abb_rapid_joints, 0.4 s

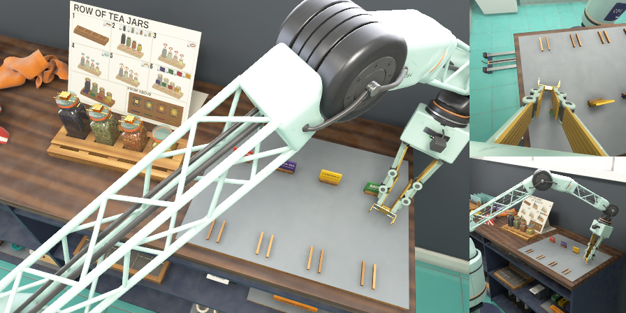R joints 43 54 65 -9 82 -22, 632 -623 889, -37 13 -92, 31 95 1, 23. Torso joints 22. Base. Camera 50 -351 1656, 60 15 -78, 29 -96 4
MoveAbsJ [42.6,54.5,64.9,-8.7,82.1,-21.9], vmax, fine, tool0;
g_MoveTo 22.6;
Set_torso [22.2];
Set_base [0.0,0.0,0.0];

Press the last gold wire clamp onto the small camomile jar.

MoveAbsJ [47.2,43.3,83.9,3.3,55.5,-35.8], vmax, fine, tool0;
g_MoveTo 14.8;
